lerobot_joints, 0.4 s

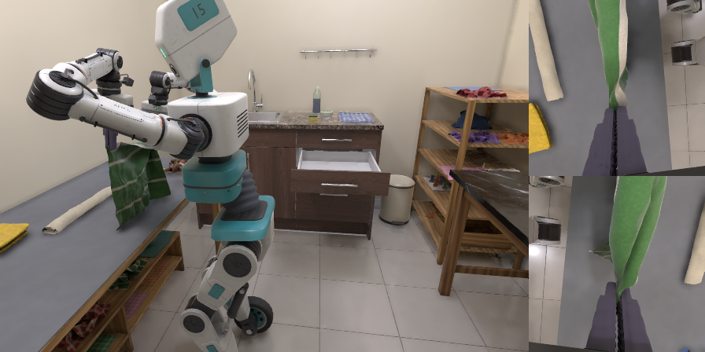R joints 117 44 -87 131 -71 94 -2, 331 -148 1026, 17 -1 -98, 98 -1 17, 4. L joints 128 45 -86 123 120 -99 -10, 333 158 1100, 18 -1 -98, -98 1 -18, 3. Torso joints 320. Base. Camera -301 1058 1351, 14 -93 -35, -99 -15 -2
{"right_j1.pos": 116.8, "right_j2.pos": 44.5, "right_j3.pos": -86.6, "right_j4.pos": 131.1, "right_j5.pos": -71.0, "right_j6.pos": 93.9, "right_j7.pos": -2.1, "right_grip.pos": 3, "left_j1.pos": 127.7, "left_j2.pos": 45.2, "left_j3.pos": -85.6, "left_j4.pos": 122.8, "left_j5.pos": 119.5, "left_j6.pos": -98.6, "left_j7.pos": -9.9, "left_grip.pos": 2, "t1.pos": 320.0, "forward.pos": 0.0, "left.pos": 0.0, "turn_left.pos": 0.0}

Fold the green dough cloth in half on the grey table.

{"right_j1.pos": 116.8, "right_j2.pos": 44.4, "right_j3.pos": -86.7, "right_j4.pos": 131.1, "right_j5.pos": -71.0, "right_j6.pos": 94.1, "right_j7.pos": -2.0, "right_grip.pos": 2, "left_j1.pos": 127.8, "left_j2.pos": 45.1, "left_j3.pos": -85.7, "left_j4.pos": 122.8, "left_j5.pos": 119.5, "left_j6.pos": -98.8, "left_j7.pos": -9.9, "left_grip.pos": 1, "t1.pos": 320.0, "forward.pos": 0.0, "left.pos": 0.0, "turn_left.pos": 0.0}
